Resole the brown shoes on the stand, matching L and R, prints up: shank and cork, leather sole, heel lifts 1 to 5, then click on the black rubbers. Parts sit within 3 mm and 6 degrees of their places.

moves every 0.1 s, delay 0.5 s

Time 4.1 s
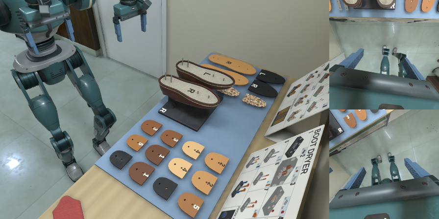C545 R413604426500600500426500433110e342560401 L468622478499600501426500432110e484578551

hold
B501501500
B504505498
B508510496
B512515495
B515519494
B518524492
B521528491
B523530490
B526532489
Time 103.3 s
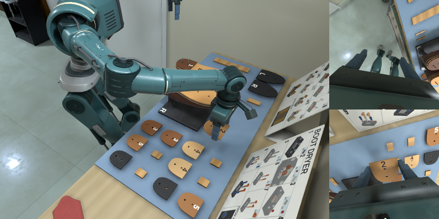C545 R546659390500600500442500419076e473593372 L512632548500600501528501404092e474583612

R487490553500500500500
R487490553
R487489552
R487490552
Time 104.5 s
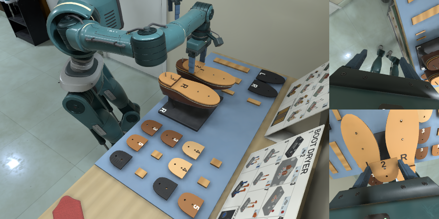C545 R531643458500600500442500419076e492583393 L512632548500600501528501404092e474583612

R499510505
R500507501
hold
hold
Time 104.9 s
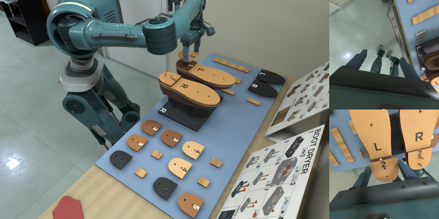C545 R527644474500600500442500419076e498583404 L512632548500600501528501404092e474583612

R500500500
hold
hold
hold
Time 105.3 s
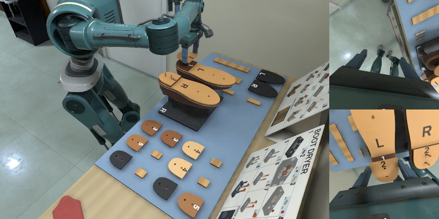C545 R527647475500600500442500419076e499584405 L512632548500600501528500404092e474583612

R500505500
R499510500
R499513500
R500513500
R500512500
R500511500
R500507500501500500500
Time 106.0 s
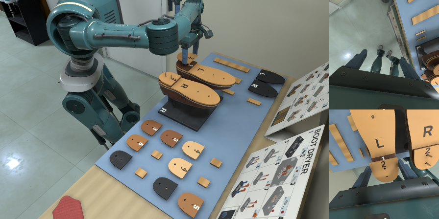C545 R527649475500600500442500419076e499585405 L512632548500600501528500404092e474583612

R500504500
hold
hold
hold
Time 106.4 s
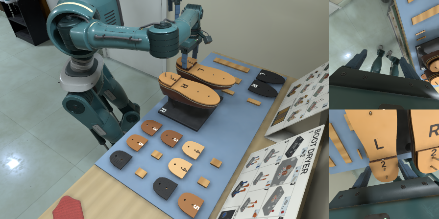C545 R527655475500600500442500419076e499588405 L512632548500600501528500404092e474583612

hold
hold
R500500500500500500510
R500500500500500500508
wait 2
R501495499
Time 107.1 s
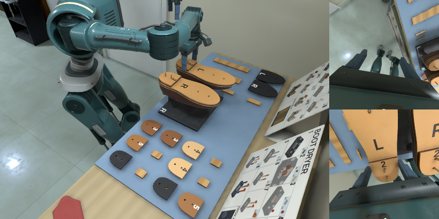C545 R527656475500600501442501419076e499589405 L512632548500600501528500404092e474583612

R501485497
R502479487e494486490
R502480473
R501483459
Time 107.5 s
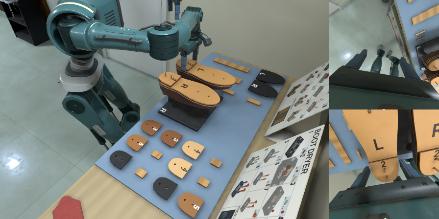C545 R527656475500600501442501419084e499589405 L512632548500600501528500404092e474583612

R497488451
R490493448499500500500
R483497449
R476500451
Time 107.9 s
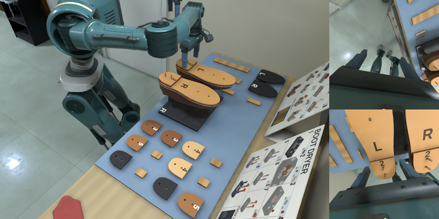C545 R528648469500600501442501419084e496584400 L512632548500600500528500404092e474583612

R470503454
R465508459e458506466
R462514464e457508471
R462520468499500500500
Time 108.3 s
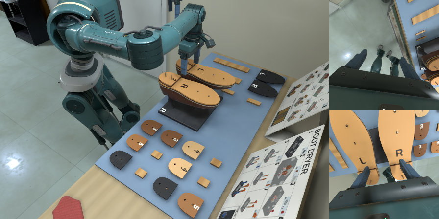C545 R523644448500600501442501419084e484585382 L512632548500600500528500404092e474583612

R462527471
R466534477
R471541482
R478545487
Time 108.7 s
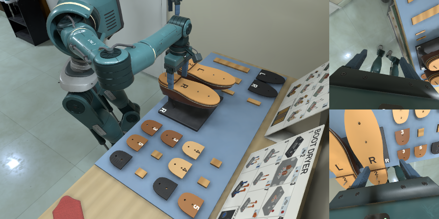C545 R508648430500600501442501419084e465588367 L512632548500600500528500404092e474583612

R487546492
R493542496
R498536499
R500527500e512503504
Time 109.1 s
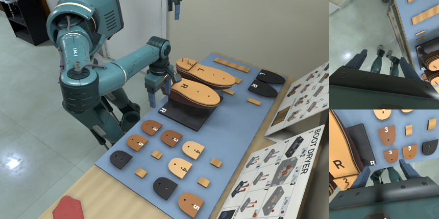C545 R493662419500600500442500419084e447595360 L512632548500600500528500404092e474583612

R500520500
R500512499
R500506499
R501502500
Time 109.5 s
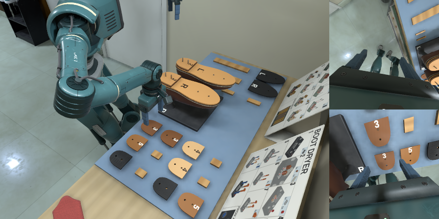C545 R489681417500600500442500419084e447599360 L512632548500600501528500404092e474583612

hold
hold
hold
hold
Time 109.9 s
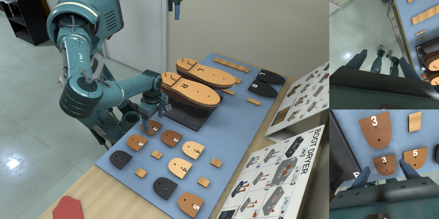C545 R488687417500600500442500419084e449600360 L512632548500600501528501404092e474583612

hold
R499506500
R498512499
R498514499
R499512500
R500509500
R500507500
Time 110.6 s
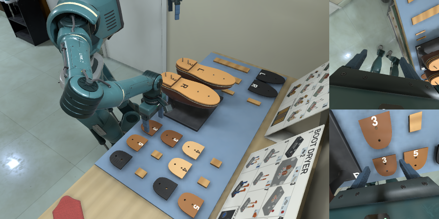C545 R489687417500600500442500419084e450600361 L512632548500600501528500404092e474583612

R500504500
hold
hold
R500500500500500500482
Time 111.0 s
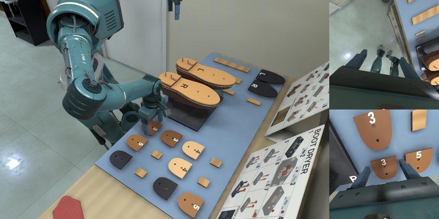C545 R488693417500600500442500419084e451602361 L512632548500600501528500404092e474583612

hold
hold
hold
R500498500
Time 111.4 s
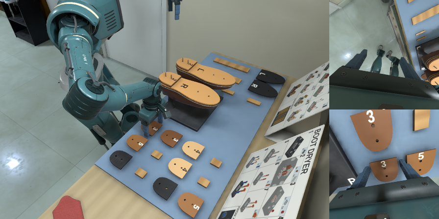C545 R488694417500600500442500419084e452602361 L512632548500600501528500404092e474583612

R500489500
R500478500
R501466501
R504456503
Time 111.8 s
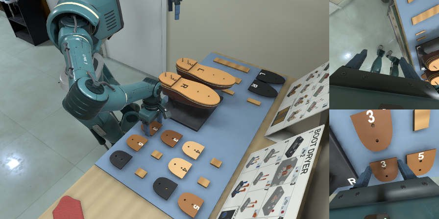C545 R488694417500600500442500419073e452602361 L512632548500600501528500404092e474583612

R508451505
R512451507
R517451510
R521454514e522483508
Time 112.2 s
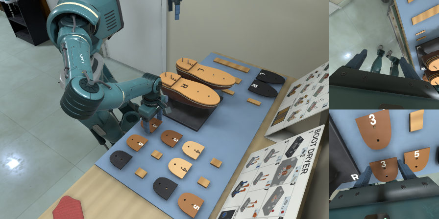C545 R488685417500600500442500419073e448600360 L512632548500600501528501404092e474583612

R525458519
R527462524
R526468532
R522474537
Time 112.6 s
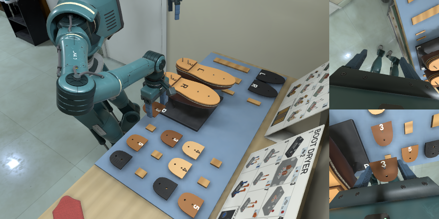C545 R494663420500600500442500419073e449596360 L512632548500600501528501404092e474583612

R513481539
R504489538
R498501530
R496511521
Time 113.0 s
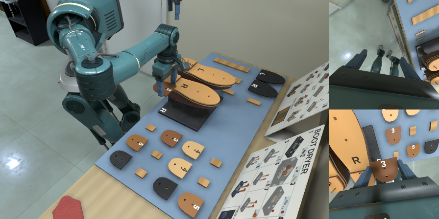C545 R505647430500600500442500419073e464587367 L512632548500600501528501404092e474583612

R497514511
R499513505
R500508501
R500504500
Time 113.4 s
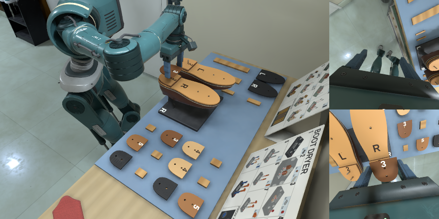C545 R508642446500600499442499419073e478583377 L512632548500600501528501404092e474583612

hold
hold
hold
hold
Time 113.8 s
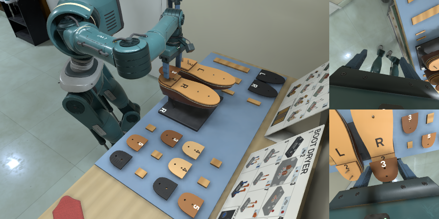C545 R508647449500600500442500419073e480585379 L512632548500600501528501404092e474583612

hold
R500504499500500499500
R500509499e500500500
R500511500
R501511500
R500510500
R500507500
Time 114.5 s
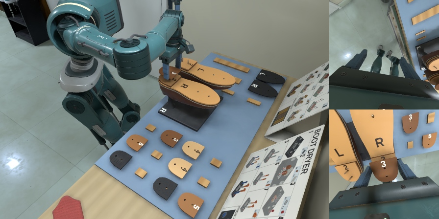C545 R508648449501600500442500419073e480586378 L512632548500600501528500404092e474583612

R500505500
R500503500
hold
R500500500499500499500
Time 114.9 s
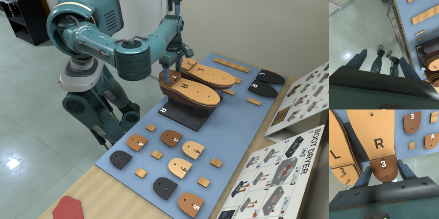C545 R508653449501600500442500419073e480587379 L512632548500600501528501404092e474583612

hold
hold
hold
R500501500500500500510
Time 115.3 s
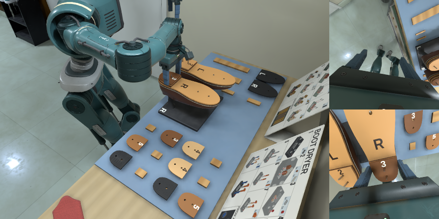C545 R508654448501600500442500419073e481587379 L512632548500600501528500404092e474583612

hold
hold
hold
R500494500
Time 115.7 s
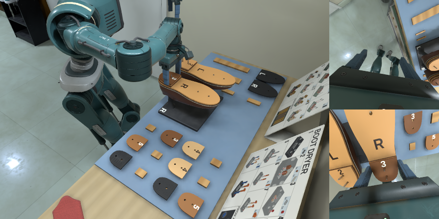C545 R508654449501600499442500419073e481587379 L512632548500600501528500404092e474583612

R500485498
R500482491
R500485480
R501493468
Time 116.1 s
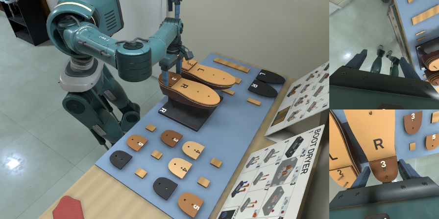C545 R508654448501600499442500419083e481587379 L512632548500600501528500404092e474583612

R502502457
R502510452
R502515450500500501500
R502519451e464509481
